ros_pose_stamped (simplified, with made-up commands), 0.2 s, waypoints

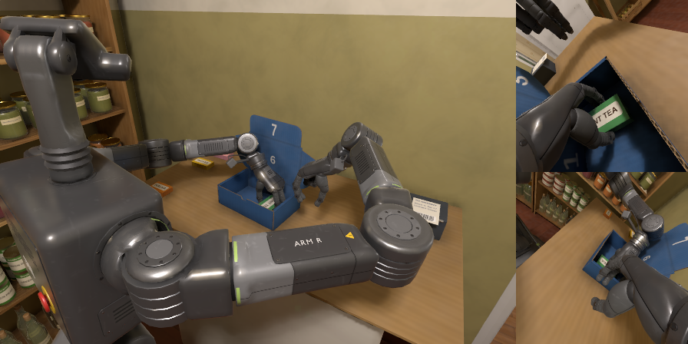R 503 -168 1004, 0 0 -100, -14 99 0, 32, tips 15 23 124, 24 70 125, 6 70 125, -10 41 66, -21 39 60. L 535 -1 884, 0 0 -100, -3 100 0, 49, tips 14 -12 124, 24 -77 125, 6 -77 125, -11 -43 56, -22 -42 51. Base. Camera -101 -500 1469, 66 57 -49, 66 -75 1
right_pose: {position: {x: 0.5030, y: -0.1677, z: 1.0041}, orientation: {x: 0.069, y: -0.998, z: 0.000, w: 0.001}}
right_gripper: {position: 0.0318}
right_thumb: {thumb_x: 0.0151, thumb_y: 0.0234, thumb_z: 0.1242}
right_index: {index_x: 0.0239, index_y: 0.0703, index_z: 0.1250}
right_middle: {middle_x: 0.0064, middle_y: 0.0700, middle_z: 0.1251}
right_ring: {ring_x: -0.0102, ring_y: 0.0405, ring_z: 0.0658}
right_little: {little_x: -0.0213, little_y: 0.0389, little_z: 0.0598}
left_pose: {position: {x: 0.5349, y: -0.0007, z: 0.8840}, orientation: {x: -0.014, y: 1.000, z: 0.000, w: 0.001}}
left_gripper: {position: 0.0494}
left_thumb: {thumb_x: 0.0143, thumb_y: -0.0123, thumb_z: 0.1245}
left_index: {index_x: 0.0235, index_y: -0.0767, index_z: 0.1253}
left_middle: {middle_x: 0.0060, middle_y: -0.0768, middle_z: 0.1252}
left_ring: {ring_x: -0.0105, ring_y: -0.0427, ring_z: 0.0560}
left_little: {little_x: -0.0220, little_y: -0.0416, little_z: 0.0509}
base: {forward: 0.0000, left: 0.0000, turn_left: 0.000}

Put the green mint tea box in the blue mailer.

right_pose: {position: {x: 0.5031, y: -0.1678, z: 1.0040}, orientation: {x: 0.069, y: -0.998, z: 0.001, w: 0.001}}
right_gripper: {position: 0.0319}
right_thumb: {thumb_x: 0.0153, thumb_y: 0.0233, thumb_z: 0.1238}
right_index: {index_x: 0.0238, index_y: 0.0703, index_z: 0.1250}
right_middle: {middle_x: 0.0057, middle_y: 0.0701, middle_z: 0.1251}
right_ring: {ring_x: -0.0103, ring_y: 0.0406, ring_z: 0.0658}
right_little: {little_x: -0.0209, little_y: 0.0388, little_z: 0.0598}
left_pose: {position: {x: 0.5350, y: -0.0006, z: 0.8827}, orientation: {x: -0.014, y: 1.000, z: 0.000, w: 0.001}}
left_gripper: {position: 0.0516}
left_thumb: {thumb_x: 0.0145, thumb_y: -0.0108, thumb_z: 0.1244}
left_index: {index_x: 0.0237, index_y: -0.0784, index_z: 0.1251}
left_middle: {middle_x: 0.0061, middle_y: -0.0785, middle_z: 0.1252}
left_ring: {ring_x: -0.0108, ring_y: -0.0430, ring_z: 0.0559}
left_little: {little_x: -0.0216, little_y: -0.0416, little_z: 0.0508}
base: {forward: -0.0001, left: -0.0002, turn_left: 0.000}
